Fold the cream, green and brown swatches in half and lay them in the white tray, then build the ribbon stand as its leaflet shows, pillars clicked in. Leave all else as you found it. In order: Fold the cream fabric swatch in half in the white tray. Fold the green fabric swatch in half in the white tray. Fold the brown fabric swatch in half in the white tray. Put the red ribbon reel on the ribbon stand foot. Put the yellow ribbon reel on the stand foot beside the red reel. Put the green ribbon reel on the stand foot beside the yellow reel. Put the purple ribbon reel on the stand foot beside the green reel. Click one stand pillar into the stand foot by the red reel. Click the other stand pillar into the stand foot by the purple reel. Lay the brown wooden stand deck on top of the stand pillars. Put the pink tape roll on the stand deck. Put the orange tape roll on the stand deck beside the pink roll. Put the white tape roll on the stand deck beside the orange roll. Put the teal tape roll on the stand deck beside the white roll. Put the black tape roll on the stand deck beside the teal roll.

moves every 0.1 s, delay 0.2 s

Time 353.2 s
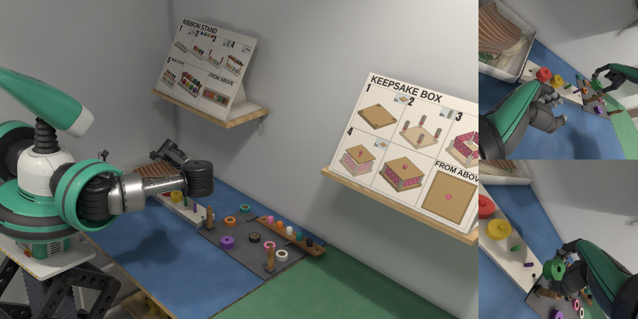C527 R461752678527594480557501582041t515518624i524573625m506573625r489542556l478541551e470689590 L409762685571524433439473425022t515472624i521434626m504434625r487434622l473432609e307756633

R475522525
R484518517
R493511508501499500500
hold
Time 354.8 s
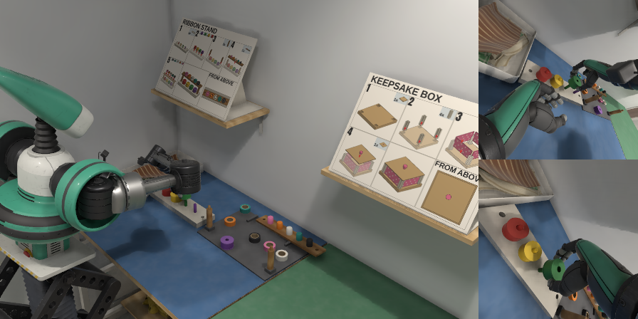C527 R451762690528594483552500585041t515518624i524573625m506573625r489542556l478541551e461695601 L409762685571524433439473425022t515472624i521434626m504434625r487434622l473432609e307756633

R500503500
R500503500
R500503500t502518497r500501499
R500504500
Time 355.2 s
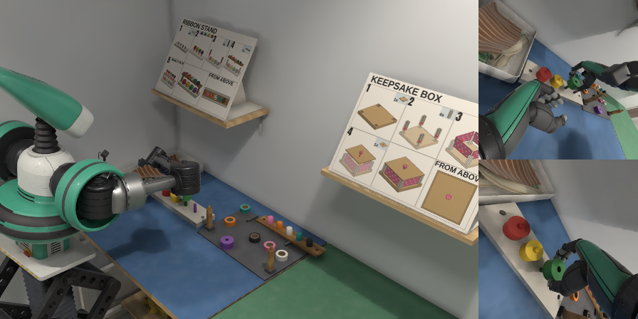C527 R451763690528594483552500585041t515518624i524573625m506573625r489542556l478541551e461696601 L409762685571524433439473425022t515472624i521434626m504434625r487434622l473432609e307756633

hold
hold
hold
R500502499
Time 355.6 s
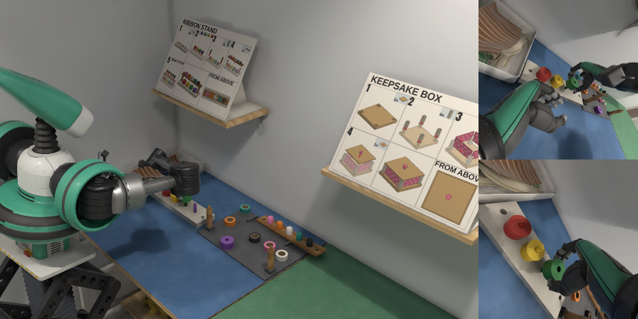C527 R451764690529594483552500585041t516517624i524573625m506573625r490543556l478541551e460697602 L409762685571524433439473425022t515472624i521434626m504434625r487434622l473432609e307756633

R500505499
R500509500
R499510500
R499511500
R500511500
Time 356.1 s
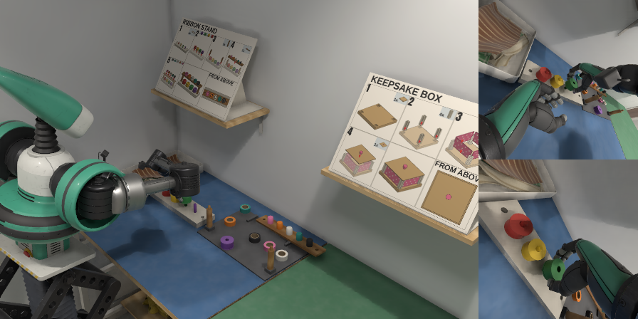C527 R451767690528594483552500585041t516517624i524573625m506573625r490543556l478541551e460698602 L409762685571524433439473425022t515472624i521434626m504434625r487434622l473432609e307756633

R500510500e497502502
R500507499
hold
hold
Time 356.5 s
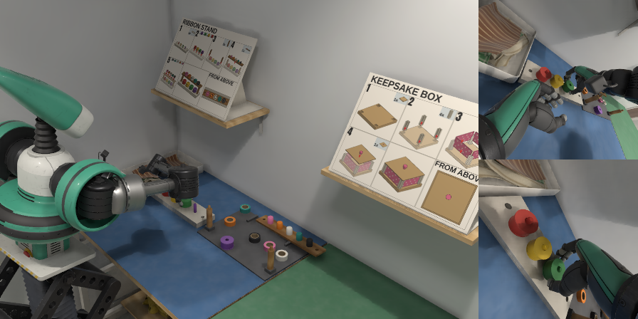C527 R451771690529594483552500585041t516517624i524573625m506573625r490543556l478541551e459699602 L409762685571524433439473425022t515472624i521434626m504434625r487434622l473432609e307755633

R500500500
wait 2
Rt500509499i499495499m500496499
Rt500501500i500500501m500500501
Rt500499500i500501500m500501500
R500501500t500499500i500502500m500502500
R500501500t500498500i500502500m500502500
Rt500498500i500503500m500503500
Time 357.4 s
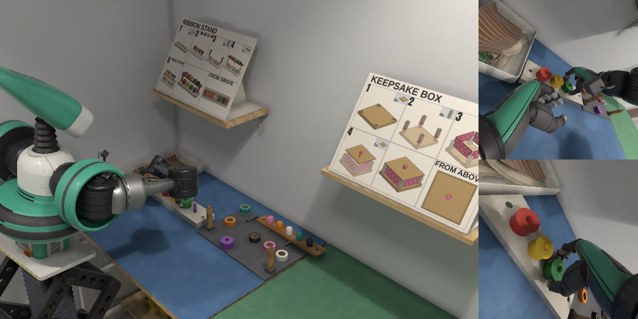C527 R451772690529594483552500585044t516516624i524575626m506574626r490543556l478541551e459700602 L409762685571524433439473425022t515472624i521434626m504434625r487434622l473432609e307755633

Rt500493500i500508500m500508500r500499504l500499503
Rt500495500
Rt500497500r500498507l501498506
Rl501499503
